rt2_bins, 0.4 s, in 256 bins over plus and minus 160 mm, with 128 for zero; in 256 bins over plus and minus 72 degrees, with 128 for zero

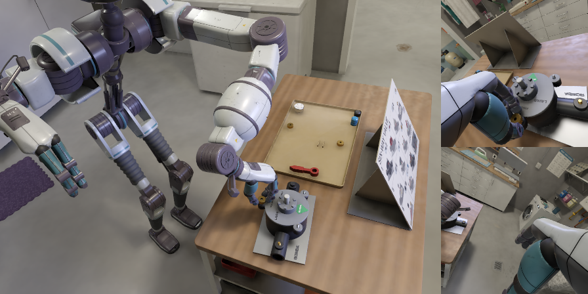R 496 -455 1293, 0 0 -100, 100 0 0, 119, tips 21 -14 152, 30 130 154, 6 130 155. L 721 -49 922, 0 0 -100, -44 -90 0, 19, tips 22 -36 154, 34 -76 156, 9 -75 155. Base. Camera 1124 -569 1795, -52 49 -69, 76 64 -12

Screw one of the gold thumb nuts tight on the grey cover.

0 128 128 128 128 128 128 0 128 128 128 128 128 128 128 128 128 128 128 127 128 127 67 252 129 116 124 127 133 126 127 129 126 128 128 128
